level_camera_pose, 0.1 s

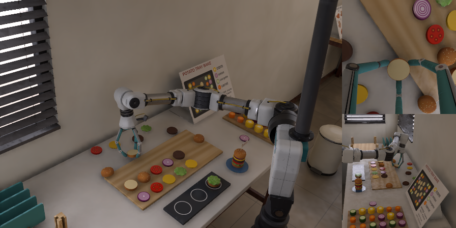R -85 1079 1302, 17 97 -15, -28 -10 -95, 53, tips 0 -34 199, 28 16 199, -28 16 199. Base. Camera 1113, 5 54 84, 100 -9 0
R479770576517597485472490405053t500500500i500500500m500500500 B500500500

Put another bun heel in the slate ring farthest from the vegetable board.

R479767575504600496473497404038t500503500i495497498m505497499
